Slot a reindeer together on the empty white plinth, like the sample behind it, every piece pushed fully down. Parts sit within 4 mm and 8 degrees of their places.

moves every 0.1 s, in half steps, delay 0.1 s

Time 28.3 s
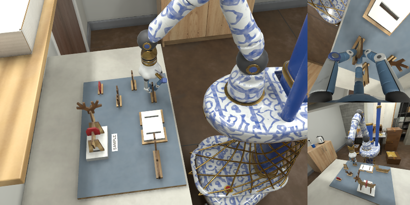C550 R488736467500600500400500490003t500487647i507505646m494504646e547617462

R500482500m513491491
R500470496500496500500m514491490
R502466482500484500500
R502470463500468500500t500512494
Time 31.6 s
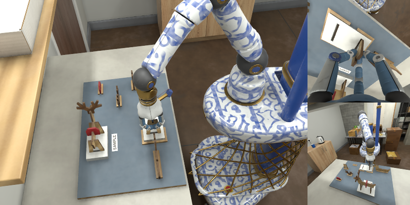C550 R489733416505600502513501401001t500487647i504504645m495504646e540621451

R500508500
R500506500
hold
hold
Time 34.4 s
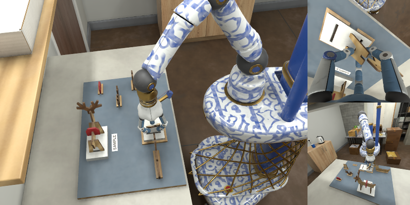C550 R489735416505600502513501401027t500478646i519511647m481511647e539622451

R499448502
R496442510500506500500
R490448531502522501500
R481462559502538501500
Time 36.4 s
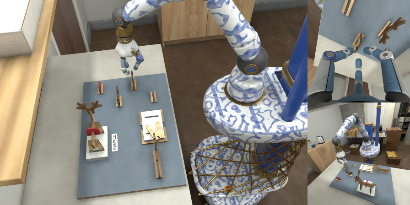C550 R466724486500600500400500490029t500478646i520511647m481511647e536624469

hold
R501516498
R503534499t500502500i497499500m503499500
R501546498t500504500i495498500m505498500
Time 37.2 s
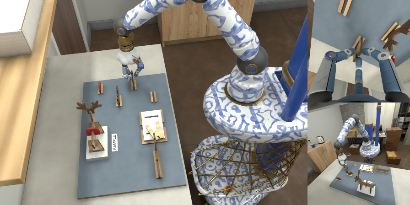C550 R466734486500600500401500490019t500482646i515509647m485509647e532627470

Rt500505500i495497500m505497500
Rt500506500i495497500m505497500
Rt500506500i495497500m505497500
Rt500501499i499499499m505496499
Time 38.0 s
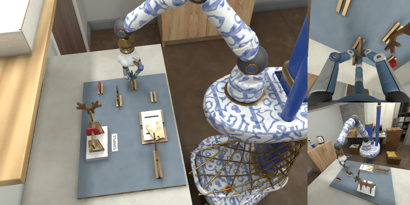C550 R466736486500600500401500490004t500487647i507505647m493505647e532627470

R500486500
R501474498500502500500t500514493i488490491
R506468487500512500500
R512468474500526500500
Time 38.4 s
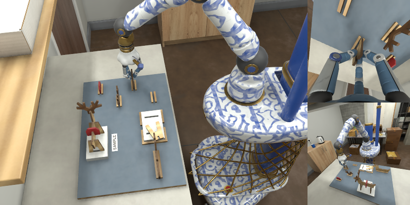C550 R466734486500600500400500490002t500488647i506505646m494505646e533627469

R522472455498546499500
R531478437496564500500
R536486425496574500500
R538492422497578498500
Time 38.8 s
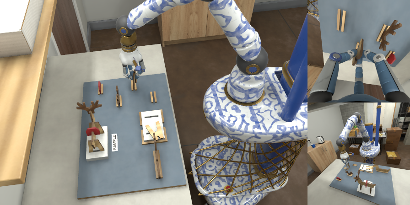C550 R471727475500600498404500529002t500488647i506505646m494505646e540621462

R537496419496580495500i489490492m511490492
R537500419496582495500
R538502422496582495500
R538504422496580495500
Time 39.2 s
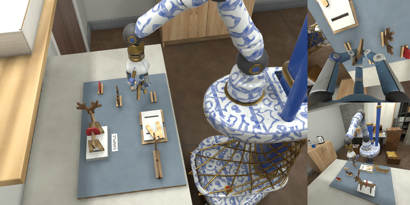C550 R479727457501600496436503577002t500488647i506504646m494504646e547618454

R533506429496572495500
R528508437498562496500
R521508456497546498500i490489492m510489492
R513506473498528499500
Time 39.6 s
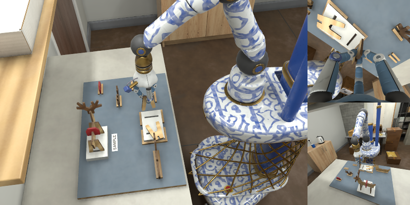C550 R485728444501600494477506597002t500488647i506504646m494504646e550616450

R505504489498514499500
hold
R500500500
hold
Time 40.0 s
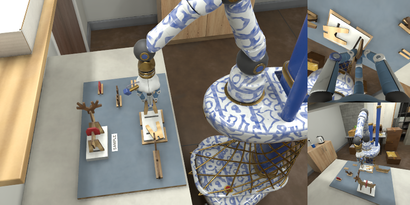C550 R486729441501600493490507599002t500487647i506504646m494504646e550616449

hold
R501500498
R502502494
R501504491
R501506491
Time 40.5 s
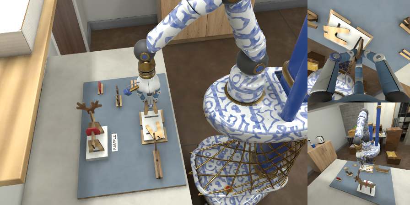C550 R486729440501600493490507599002t500487647i506504646m494504646e550616449

R500508496t500515492i491489493m509489493
R500510500
R500510500
R500510500
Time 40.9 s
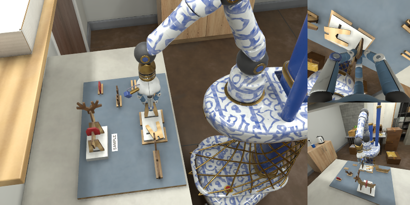C550 R486731439501600493490507599002t500487647i506504646m494504646e549617448

R500508500
R500508500
hold
hold
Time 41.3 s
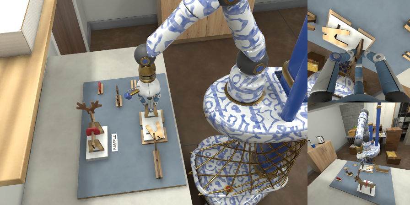C550 R487733439501600493490507599002t500487647i506504646m494504646e548617448

hold
R500502500
R500506500
R500508500t500516491i492488493m508489493
R502508501
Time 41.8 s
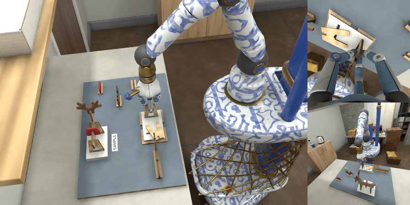C550 R486734439501600493490507599002t500487647i506504646m494504646e548618448

R502506501
R500500500
hold
hold
hold
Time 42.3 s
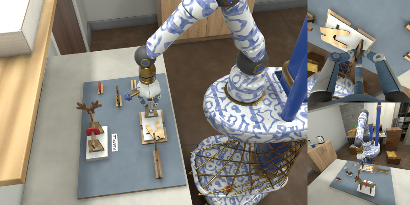C550 R486734439501600493490507599002t500487647i506504646m494504646e547618448

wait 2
R500498500t500514493i493492495m507492495
Rt500506497i497496498m502496498
R500498500t500499500i501500500m499500500
Rt500499500i501500500m499500500
Rt500499500i502501500m499501500
Rt500499500i502501500m498501500
Rt500496499i505502499m495502499
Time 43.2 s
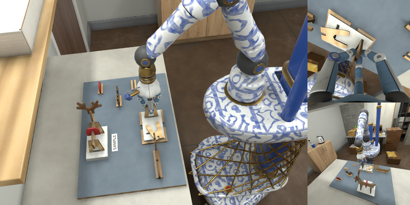C550 R486734439501600493490507599007t500484648i508505646m492505646e547618448

Rt500490499i511506500m489506500
Rt500492499i510505500m490505500
R500498500t500497500i507504501
R502486501
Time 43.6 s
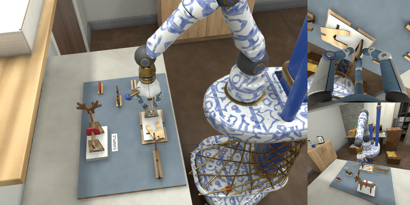C550 R486734439501600493490507599026t500476647i517510646m483510646e547618448

R502472501t500502500
R500464500
R500462500
R500474500
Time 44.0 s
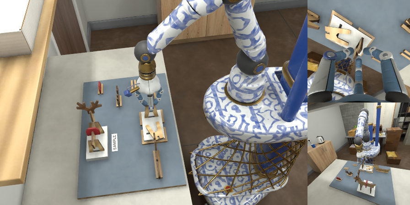C550 R487728439500600493490507599027t500478647i518511647m482511646e550616449

hold
hold
hold
hold
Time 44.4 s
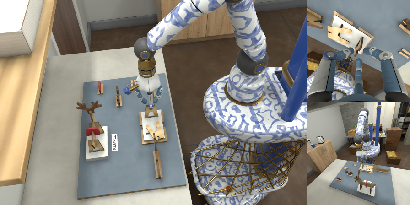C550 R487726439501600493490507599027t500478647i518511647m481511646e552616449

Rt500494502i506503502m495503502
Rt500478505i521512505m479512505
Rt500458504i539522504m461522504
Rt500450499i545526499m456525500
Rt500461495i535520495m465520495
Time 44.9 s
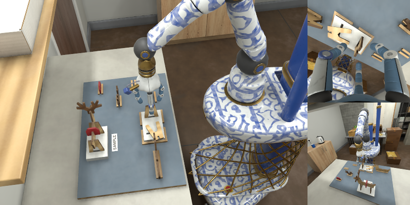C550 R487726439501600493490507599102t500440652i551529652m449529652e552616449

Rm480512495
Rt500491497
hold
hold
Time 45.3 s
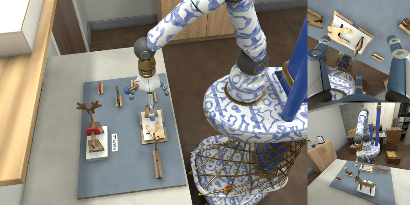C550 R487726439501600493490507599142t500419647i570540647m429541647e552616449

hold
R501494491503508499500t500502500i499500500m501499500
R501490479503520499500t500510500i494497500m506497500
R503484466503534499500t500513500i490494500m510494500
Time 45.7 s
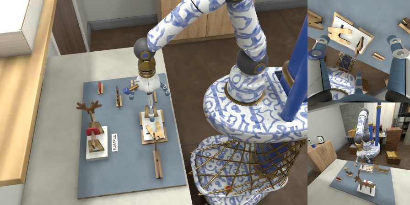C550 R487725438501600494494506600142t500419647i570540647m430541647e553616449

R503482454503548499500t500511500i490494500m509495500
R504486446504554498500t500508500i491495499m509495499
R505492444504558498500t500506500i491495499m509495499
R504498446503558499500t500505500i491495500m509495500
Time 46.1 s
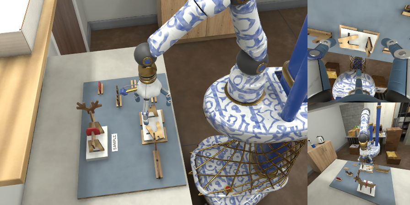C550 R487722428500600497529503596118t500433647i557533647m442534647e554615446

R503498447503556499500t500505500i490494500m510494500
R504498457503544499500t500506500i489494500m510494500
R502498471502530501500t500507500i490494500m510494500
R501500487500514500500t500508500i490494499m510494500
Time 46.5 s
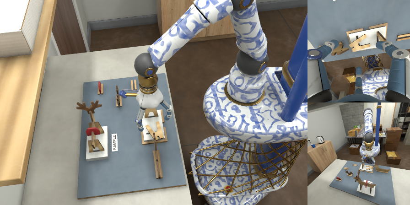C550 R488722417500600499562501578092t500441647i544526646m455526647e554616440

R499500497500504500500t500508500i490494494m510494496
R500500500t500508500i490494491m510494492
Rt500508500i489494488m510494489
Rt500510497i496498494m504498494
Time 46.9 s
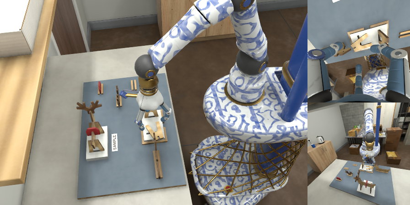C550 R488722417500600499564501577066t500451647i531518638m467519640e554616439

Rt500512492i496498494m504498494
Rt500512489m503498495
Rt500510489i500499500m502499498
Rt500507498i496498498m504498498
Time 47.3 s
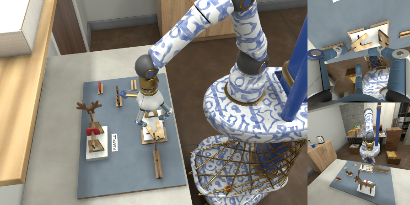C550 R488722417500600499564501577050t500465636i528516633m472516633e554616439

Rt500498502i500500499m500500499
Rt500500499i500500499
R500502500t500501498i499499500m501499499
R500512500t500504498i495497498m505497498
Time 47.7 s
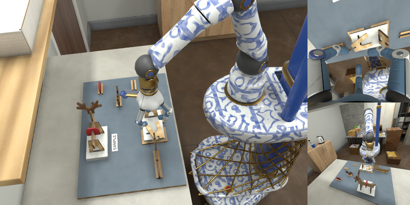C550 R488722417500600499564501577048t500466636i527516632m473516632e554616439

R500524500t500501497i501500500m499500500
R500536500t500500499m498501501
R500544500t500499498m497502501
R499548502
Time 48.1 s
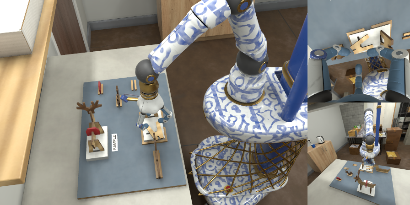C550 R488728417500600499564501577046t500468633i527515632m473515632e552618438

R500546500
R500540500
R500530500
R500518500
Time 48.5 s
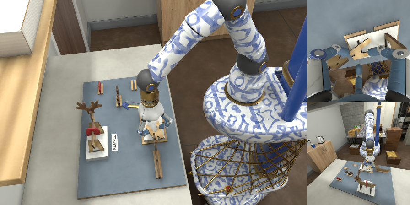C550 R488738417500600500564500577048t500468633i528515632m472516633e547621435

hold
hold
hold
R505506496
R510512492
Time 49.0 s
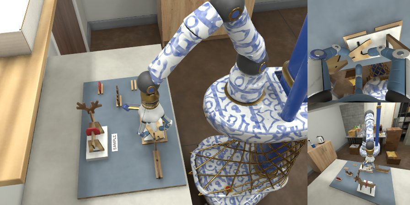C550 R488739417500600499564501577048t500468633i528516632m472516633e546621434

R512516489
R515516488
R516514489
R515512491
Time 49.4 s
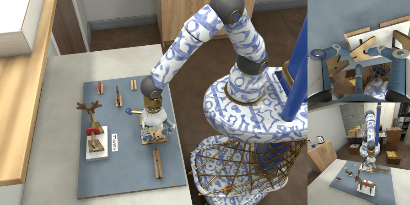C550 R491743414500600500564501577048t500468633i528516632m472516633e546622433

R510512495
R507510497
R503506499
hold
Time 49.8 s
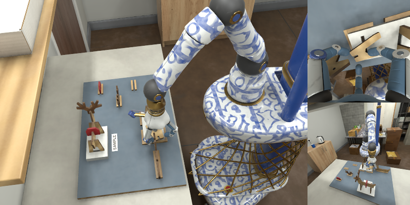C550 R493745413500600500564501577048t500468633i528516632m472516633e546622432

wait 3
R500500500
R500502500
R500504500
R500504500
R500504500
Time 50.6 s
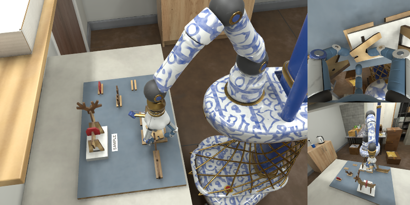C550 R493745413499600500564501577048t500468633i528516632m472516633e546622431

R500504500
R500504500
R500504500
R500506500
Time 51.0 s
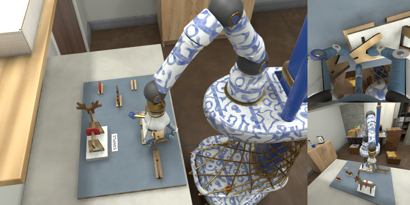C550 R493746413500600500564501577048t500468633i528516632m472516633e545623431

hold
R500504500
R500500500
Ri500501501
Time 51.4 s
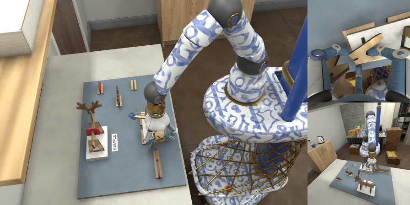C550 R493747413500600500564501577048t500468633i528515632m472516633e545623431

hold
Ri500501501
hold
Ri500501501
Rt500500501i500500501
Rt500502500i497498499m503498499
Rt500504499i495497498m505497498
hold
Rm504498499
Rt500503499i496498500m505497499
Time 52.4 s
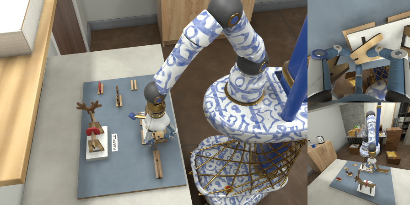C550 R493747413500600500564501577042t500471632i524514631m474515632e545623431

Rt500502499i498499500m503498499
Rt500500501i500501500m501500500
Rt500501501i500500501m502499500
Rt500503499i497498499m505497498
Rt500504499
Ri496498499
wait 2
R499492502m506497498
R497486501
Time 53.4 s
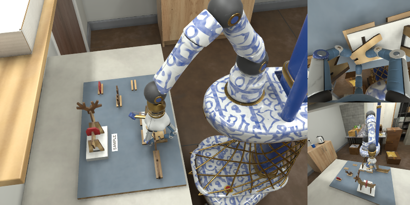C550 R493747413499600500564501577039t500473633i522513632m475515632e545623431

R491482504i498498499m505497498
R482482505t500502499i498499499m504497499
R476482508
R476482508
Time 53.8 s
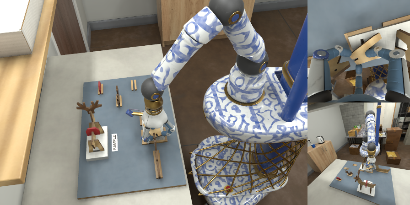C550 R490743414499600499564501577039t500473633i523513632m475515633e545622432

R479478508m503497498
R485478509
R491486506
hold
